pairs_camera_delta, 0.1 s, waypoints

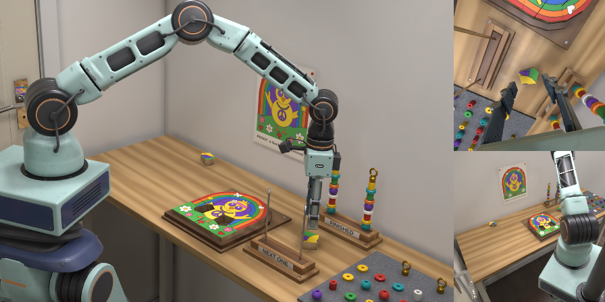R 208 155 1597, -5 92 40, 6 -39 92, 60. Base. Camera 848, 4 -92 -39

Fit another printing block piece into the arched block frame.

position x=-1 y=+14 z=+6 rotation rx=-0.1 ry=-0.3 rz=+0.2 | base forward=+0 left=+0 turn_left=+0.0
